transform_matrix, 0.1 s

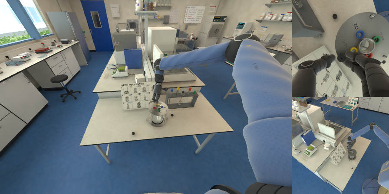R 836 -206 1005, 0 0 -100, -85 53 0, 28, tips 0 -26 176, 15 24 178, -15 25 178. Base. Camera 143 -16 1642, 76 -9 -65, -12 -99 0
matrix: -0.533 -0.846 -0.001 0.836 -0.846 0.533 0.004 -0.206 -0.003 0.003 -1.000 1.005; gripper: 0.028; thumb: 0.000 -0.026 0.176; index: 0.015 0.024 0.178; middle: -0.015 0.025 0.178
base: 0.000 0.000 0.000

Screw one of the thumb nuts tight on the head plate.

matrix: -0.108 -0.994 0.006 0.837 -0.994 0.108 0.007 -0.205 -0.008 -0.005 -1.000 1.005; thumb: 0.000 -0.026 0.177; middle: -0.015 0.024 0.178
